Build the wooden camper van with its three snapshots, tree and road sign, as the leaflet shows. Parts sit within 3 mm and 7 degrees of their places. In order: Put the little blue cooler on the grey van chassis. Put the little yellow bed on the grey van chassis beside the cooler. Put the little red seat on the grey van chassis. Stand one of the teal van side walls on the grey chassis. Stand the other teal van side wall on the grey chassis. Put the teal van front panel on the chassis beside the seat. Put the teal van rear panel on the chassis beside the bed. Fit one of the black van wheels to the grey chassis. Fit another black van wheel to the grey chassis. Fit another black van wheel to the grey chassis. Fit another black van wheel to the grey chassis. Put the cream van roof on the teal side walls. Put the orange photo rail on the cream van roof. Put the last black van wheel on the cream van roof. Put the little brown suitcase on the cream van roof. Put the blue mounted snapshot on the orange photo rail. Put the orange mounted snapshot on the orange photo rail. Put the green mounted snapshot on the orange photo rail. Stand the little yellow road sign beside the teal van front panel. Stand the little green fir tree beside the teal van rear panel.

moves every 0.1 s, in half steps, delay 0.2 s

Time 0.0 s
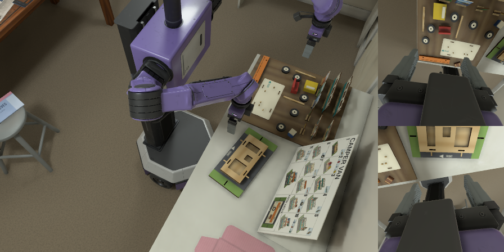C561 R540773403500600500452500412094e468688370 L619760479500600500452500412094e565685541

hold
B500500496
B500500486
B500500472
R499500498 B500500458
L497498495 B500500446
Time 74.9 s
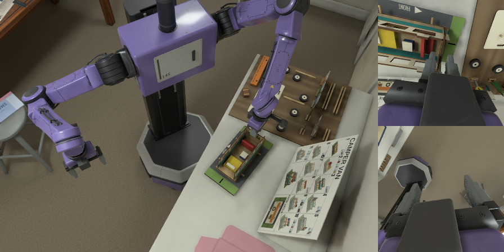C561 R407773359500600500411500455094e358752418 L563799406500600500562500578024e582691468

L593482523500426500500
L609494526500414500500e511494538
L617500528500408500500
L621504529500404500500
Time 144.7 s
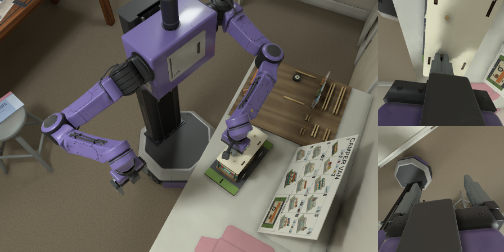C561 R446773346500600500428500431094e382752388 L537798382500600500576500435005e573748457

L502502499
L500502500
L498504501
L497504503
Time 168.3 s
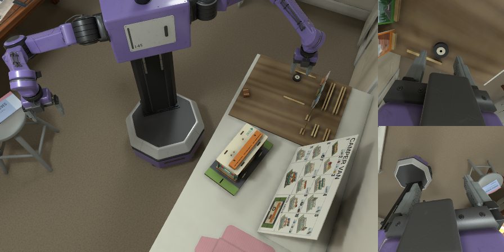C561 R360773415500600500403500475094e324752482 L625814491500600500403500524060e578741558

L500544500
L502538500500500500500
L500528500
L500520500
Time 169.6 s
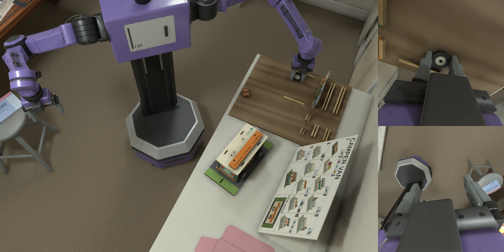C561 R360773415500600500403500475094e324752482 L625825491500600500403500524039e579741555

L500500502500500500490
L500496500
L500488500
L497478495500498500500
L492464490500496500500
R500500500 L478454474500490500500
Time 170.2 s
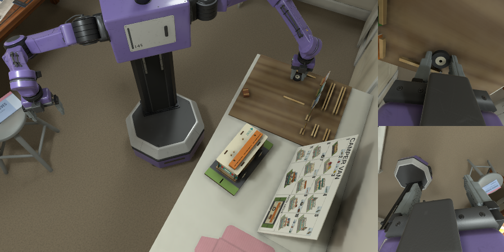C561 R360773415500600500403500475094e324752482 L625823491500600500403500524039e579741556

L462448454500484500500
L443450431500478500500
L427454410500472502500
L416458397500466502500
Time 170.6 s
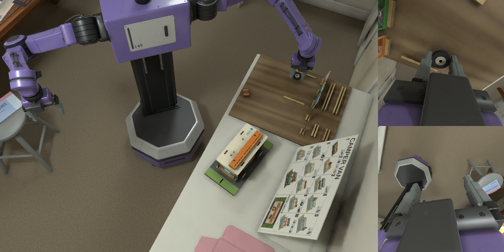C561 R360773415500600500403500475094e324752482 L620816485501600500401501516039e579740556

L410460394500464502500
L409460391500462500500
L409460391500462500500
L409460391500462500500
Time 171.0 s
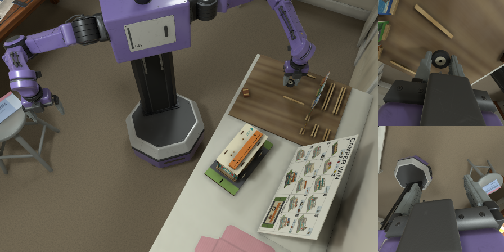C561 R360773415500600500403500475094e324752482 L607809468500600500400500498039e583740548

L407462391500462502500
L408462389500464502500
L408460389500464502500
L408460389500464500500
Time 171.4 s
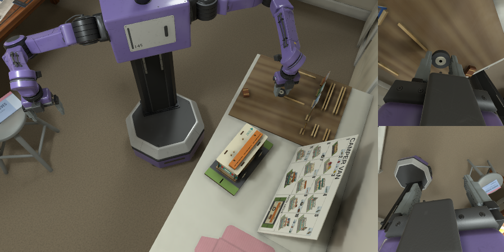C561 R360773415500600500403500475094e324752482 L592803451500600500403500477039e586740534

L408460389500462500500
L408460389500462500500
L408462389500462500500e486486381
L408462389498462500500e477488381
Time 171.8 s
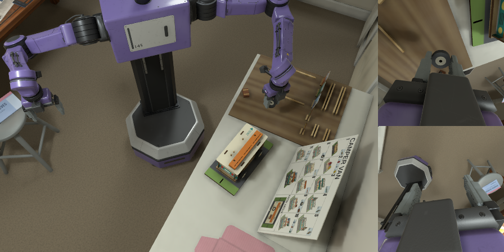C561 R360773415500600500403500475094e324752482 L578797433500600501409500458039e587738516

L407464391498462500500
L407470391498462500500
L407476391498462500500
L414486397498466500500
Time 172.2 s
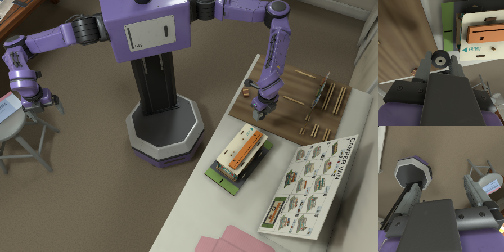C561 R360773415500600500403500475094e324752482 L563791416500600501420501440039e583736497

L423498409498470500500e445496404
L443510429498476500500e454506427
L462522454498482501500e470510456
L480526472e483508477
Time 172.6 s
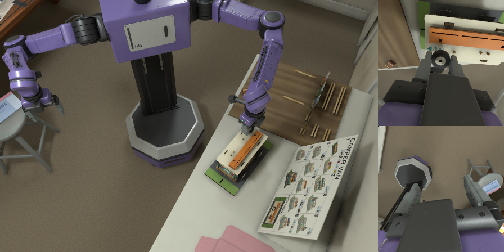C561 R360773415500600500403500475094e324752482 L551790401500600501432501427039e574734481

L493526488e493512488
L499518496e499508498
hold
hold
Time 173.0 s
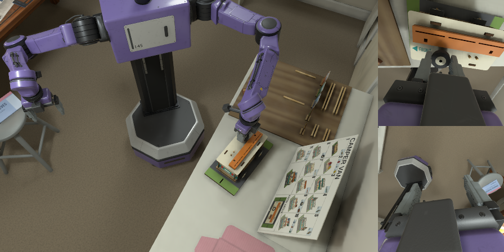C561 R360773415500600500403500475094e324752482 L548794397500600500435500424039e572735478

hold
L500500500
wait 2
L500504500
L500506500502498499500
L500510500
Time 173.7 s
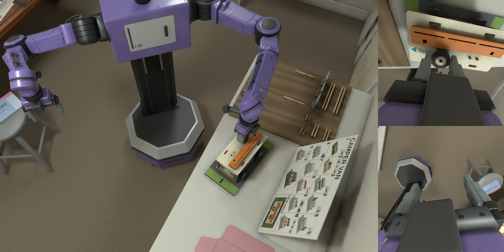C561 R360773415500600500403500475094e324752482 L548795397500600500435500424039e572736478

L500510500
L502508500500500500500
L502506500
hold
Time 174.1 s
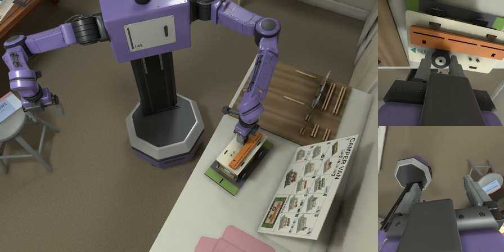C561 R360773415500600500403500475094e324752482 L548796397500600501436501423039e572736477

L500502498
L499502498
L497502497
L496500501
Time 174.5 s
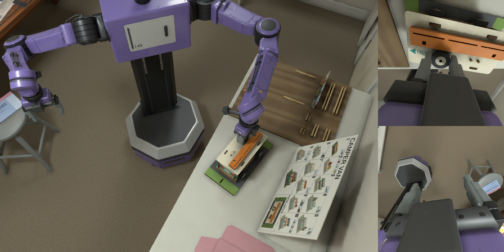C561 R360773415500600500403500475094e324752482 L548796397500600501436500424039e572736477

L497500503
L500500502
L502502500
L502504499
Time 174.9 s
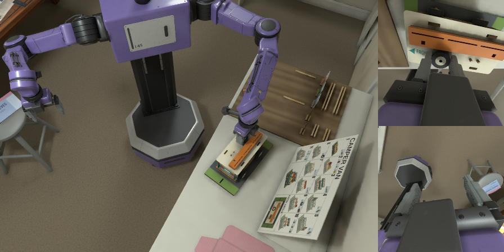C561 R360773415500600500403500475094e324752482 L548797397500600501436501423039e572736477

L500506498
L500508498
L500508500
L500508500
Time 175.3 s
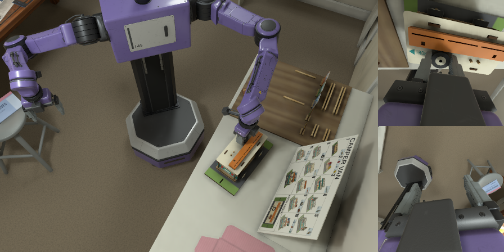C561 R360773415500600500403500475094e324752482 L548798397500600501436501424039e571736477

L500508500
hold
hold
hold
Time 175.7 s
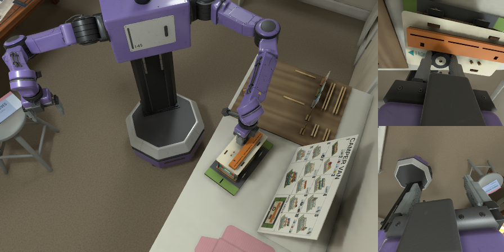C561 R360773415500600500403500475094e324752482 L548799397500600501436501424039e571737477

L500502500500500500512
hold
hold
hold
L500494500
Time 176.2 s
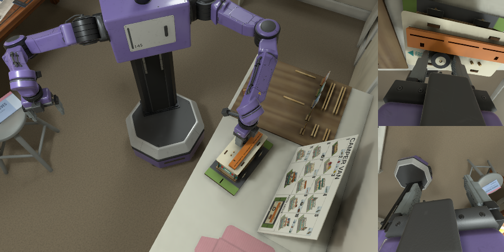C561 R360773415500600500403500475094e324752482 L548799397500600501436501423051e571737477

L500486500
L501474502
L502460507500498500500e506486510
L505454522500494500511e515484522
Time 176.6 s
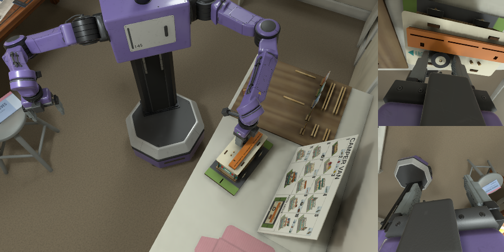C561 R360773415500600500403500475094e324752482 L548797397500600501436501424051e571736477

L509456541500488500500e524482535
L515470567500478500500e539486559
L520492595500470500500e550492582
L525510617500462500500e556500602
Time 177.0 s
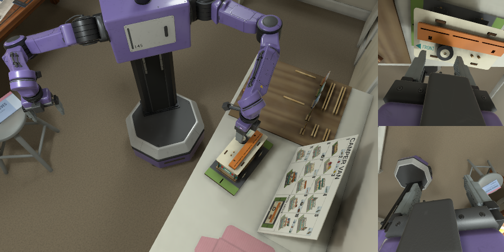C561 R360773415500600500403500475094e324752482 L549791402500600500440500420062e575733482

L528524632502458500500e554508616
L526532638502456500500
L528536640502456500500
L528540640502456500500
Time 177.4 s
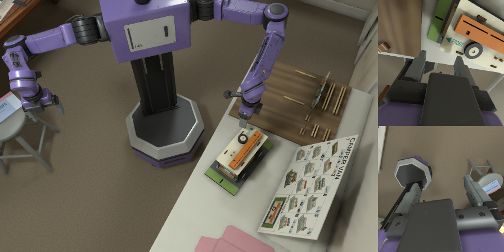C561 R360773415500600500403500475094e324752482 L553793421500600500458500409062e583734499

L530542639502458500500
L528544640502458500500
L528544640502458500500
L522544637500460500500
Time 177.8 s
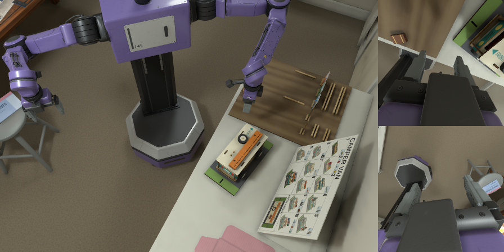C561 R360773415500600500403500475094e324752482 L558799443501600500480500402062e587737521

L516544627502464500500
L509544609502470500500e472518615
L502544585502478500500e473508584
L498538557
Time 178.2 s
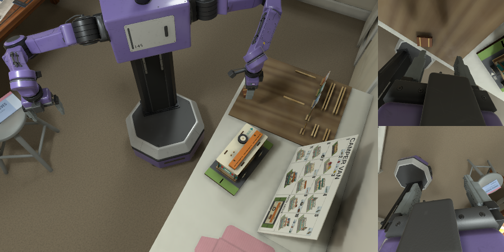C561 R360773415500600500403500475094e324752482 L561806463500600500500500400062e584742543

L498532533
L498522516
L501512506500498500500
hold
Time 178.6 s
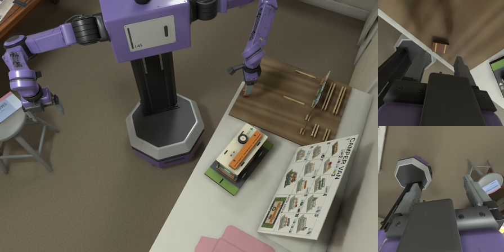C561 R360773415500600500403500475094e324752482 L560812470500600500506500400062e582742550

hold
hold
L500506500
L500512500
L500524500
